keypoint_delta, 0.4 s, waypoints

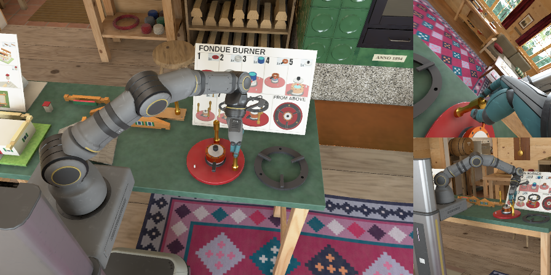R 69 827 694, 0 100 0, -16 0 -99, 12, tips 12 22 104, 13 56 105, 6 37 53. Base. Camera 936, -2 74 67, 100 3 0

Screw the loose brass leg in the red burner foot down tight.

R501500501466499489533499507t500500500i500499500m500500500 B500500500
